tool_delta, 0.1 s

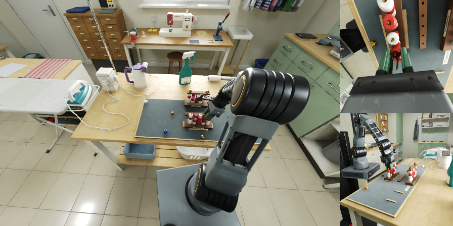R 220 552 437, -27 96 2, 6 0 100, 23. Base. Camera 672, 0 77 63, 100 0 0

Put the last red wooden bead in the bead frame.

R500500500500500500521 B500500500
